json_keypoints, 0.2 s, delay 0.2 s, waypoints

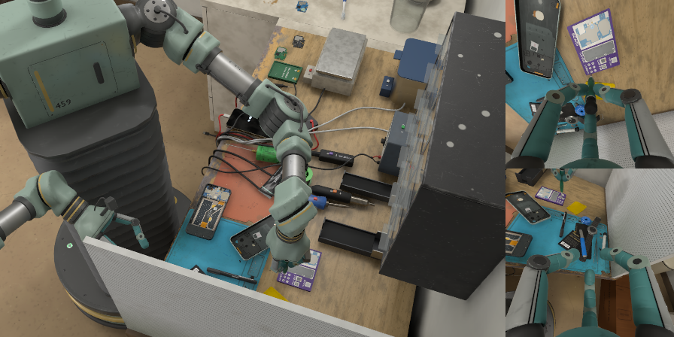R 411 -30 141, 71 50 -50, 49 -86 -15, 36, tips 0 -26 146, 23 13 147, -22 12 146. L 579 267 105, -1 0 -100, 61 80 -1, 6, tips 0 14 146, 10 -4 147, -8 -3 146. Base. Camera 1015 -79 1259, -50 29 -82, 48 87 1
{"right": {"points": [326.4, -89.3, 201.2, 397.6, -6.0, 144.9, 425.0, -53.6, 136.6], "thumb": [0.0, -25.9, 146.5], "index": [22.8, 13.1, 146.8], "middle": [-21.7, 12.5, 146.2]}, "left": {"points": [579.9, 266.9, 225.4, 586.4, 277.1, 105.3, 570.6, 256.3, 105.5], "thumb": [0.0, 14.3, 146.1], "index": [9.6, -4.3, 146.6], "middle": [-7.9, -3.0, 145.8]}, "base": [0.0, 0.0, 0.000]}

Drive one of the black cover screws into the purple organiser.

{"right": {"points": [325.4, -89.2, 200.9, 397.3, -5.9, 145.5, 424.6, -53.7, 137.1], "thumb": [0.0, -25.4, 146.1], "index": [22.3, 13.2, 146.2], "middle": [-20.9, 12.4, 145.9]}, "left": {"points": [579.4, 266.0, 217.8, 590.5, 280.4, 97.9, 568.3, 252.5, 97.8], "thumb": [1.0, -11.7, 130.1], "index": [-11.4, 16.7, 126.6], "middle": [8.1, 13.0, 131.8]}, "base": [-1.1, 0.3, 0.001]}
